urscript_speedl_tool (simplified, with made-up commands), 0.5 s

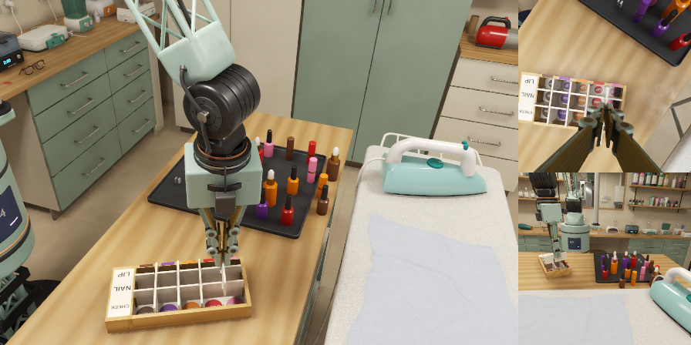R -45 611 583, -1 100 8, 99 0 15, 3. Camera 729, 2 58 81, 100 -4 0

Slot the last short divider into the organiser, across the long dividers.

speedl(in_tool([-0.007, 0.001, 0.051, 0.00, 0.00, -0.01]), a=5)
rq_move(255)
